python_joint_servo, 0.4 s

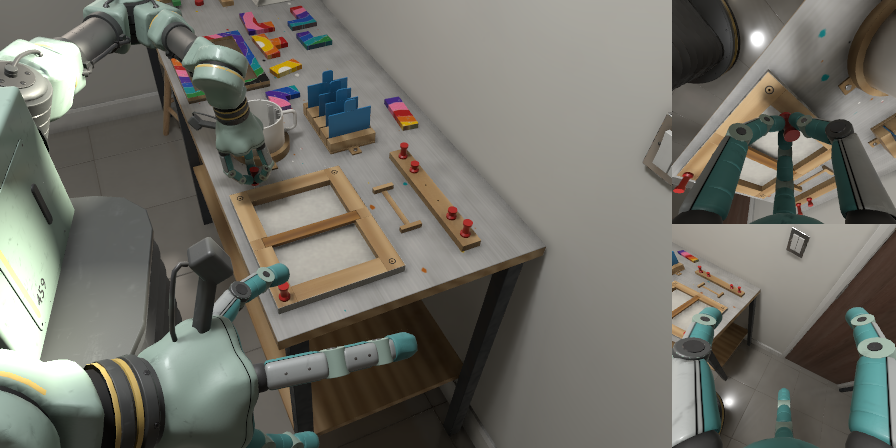R joints 69 69 -14 144 -125 103 -67, 405 -253 396, 79 39 -48, 36 -92 -16, 142, tips 0 -82 147, 71 41 147, -71 41 147. L joints 67 75 -73 136 -140 109 114, 350 348 74, 12 5 -99, 1 100 5, 7, tips 0 15 146, 6 -4 146, -11 -5 146. Torso joints 347. Base. Camera 377 -488 790, 11 69 -72, 99 -16 1
right.servo_j([1.198, 1.202, -0.243, 2.514, -2.183, 1.799, -1.174])
right.gripper.move(0.142)
right.move_thumb(0.000, -0.082, 0.147)
right.move_index(0.071, 0.041, 0.147)
right.move_middle(-0.071, 0.041, 0.147)
left.servo_j([1.162, 1.310, -1.268, 2.376, -2.450, 1.904, 1.992])
left.gripper.move(0.007)
left.move_thumb(0.000, 0.015, 0.146)
left.move_index(0.006, -0.004, 0.146)
left.move_middle(-0.011, -0.005, 0.146)
torso.move(0.347)
base.move(0.000, 0.000, 0.000)

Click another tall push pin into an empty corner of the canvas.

right.servo_j([1.197, 1.202, -0.243, 2.514, -2.184, 1.799, -1.174])
left.servo_j([1.101, 1.372, -1.271, 2.458, -2.454, 1.851, 2.052])
left.gripper.move(0.000)
left.move_thumb(0.000, 0.003, 0.140)
left.move_index(-0.002, 0.002, 0.141)
left.move_middle(-0.001, 0.007, 0.139)
